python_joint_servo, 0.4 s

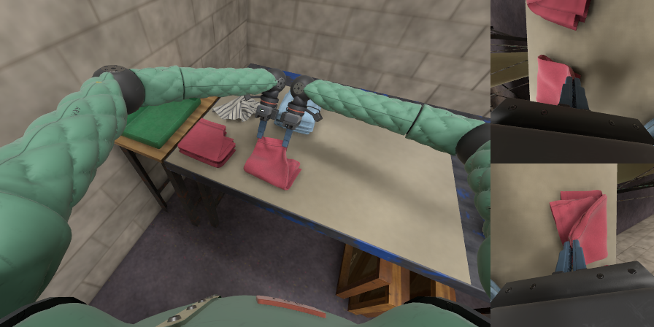R joints 66 42 -81 95 99 -91 -12, 719 -160 907, -43 21 -88, -79 39 48, 5. L joints 80 11 -99 74 100 -99 -53, 767 -63 907, -43 21 -88, 79 -39 -48, 3. Torso joints 770. Base. Head 0 52. Camera 143 -3 1521, 61 0 -79, 0 -100 0
right.servo_j([1.159, 0.726, -1.405, 1.653, 1.736, -1.583, -0.214])
right.gripper.move(0.005)
left.servo_j([1.392, 0.200, -1.727, 1.288, 1.745, -1.733, -0.925])
left.gripper.move(0.003)
torso.move(0.770)
base.move(0.000, 0.000, 0.000)
head.move(-0.001, 0.899)

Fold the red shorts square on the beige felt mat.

right.servo_j([1.149, 0.710, -1.429, 1.594, 1.733, -1.565, -0.261])
right.gripper.move(0.000)
left.servo_j([1.373, 0.164, -1.753, 1.212, 1.741, -1.719, -0.966])
left.gripper.move(0.006)
torso.move(0.769)
